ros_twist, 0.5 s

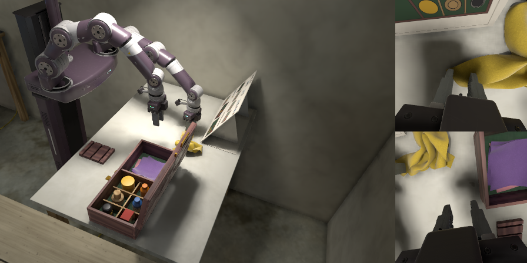R 512 -90 175, 8 0 -100, 1 -100 0, 34. L 613 94 27, 0 -2 -100, -27 -96 2, 29. Base. Camera 972 -1059 1060, -20 73 -66, 93 35 11

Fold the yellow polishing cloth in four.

right_twist: {linear: {x: 0.000, y: 0.000, z: 0.000}, angular: {x: 0.00, y: 0.00, z: 0.00}}
right_gripper: {position: 0.034}
left_twist: {linear: {x: 0.000, y: 0.000, z: -0.022}, angular: {x: 0.00, y: 0.00, z: 0.00}}
left_gripper: {position: 0.029}
cmd_vel: {linear: {x: 0.000, y: 0.000}, angular: {z: 0.000}}
